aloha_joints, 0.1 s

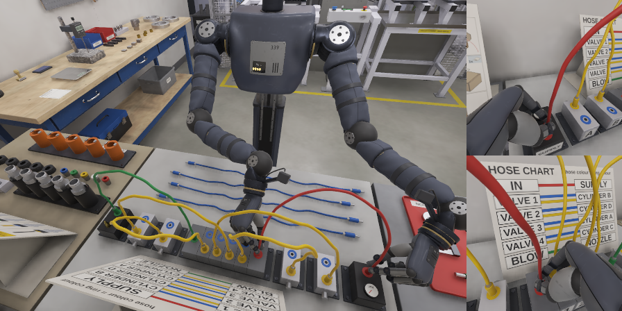R joints 51 0 -61 69 -4 -69 110, 685 70 89, 42 42 -81, 79 -60 11, 0, tips 16 37 124, 17 52 126, 6 45 63, -10 42 56, -22 42 51. L joints 44 19 26 49 50 -80 -25, 670 355 85, 4 -66 -75, -99 6 -11, 0, tips 19 -39 124, 17 -53 126, 7 -45 63, -10 -43 56, -22 -42 51. Torso joints 764. Base. Camera 940 95 674, -69 -20 -70, -24 97 -4
[0.772, 0.329, 0.455, 0.856, 0.871, -1.393, -0.440, 0.00, 0.019, -0.039, 0.124, 0.017, -0.053, 0.126, 0.007, -0.045, 0.063, -0.010, -0.043, 0.056, -0.022, -0.042, 0.051, 0.886, -0.007, -1.073, 1.196, -0.075, -1.200, 1.914, 0.00, 0.016, 0.037, 0.124, 0.017, 0.052, 0.126, 0.006, 0.045, 0.063, -0.010, 0.042, 0.056, -0.022, 0.042, 0.051, 0.764, 0.000, 0.000, 0.000]

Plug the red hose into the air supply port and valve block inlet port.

[0.793, 0.335, 0.437, 0.827, 0.845, -1.397, -0.420, 0.00, 0.018, -0.061, 0.115, 0.021, -0.029, 0.115, 0.007, -0.045, 0.063, -0.010, -0.044, 0.055, -0.021, -0.041, 0.051, 0.893, -0.014, -1.060, 1.170, -0.044, -1.200, 1.895, 0.00, 0.017, 0.061, 0.115, 0.021, 0.029, 0.115, 0.006, 0.045, 0.063, -0.010, 0.042, 0.056, -0.021, 0.041, 0.052, 0.763, 0.000, 0.000, 0.000]
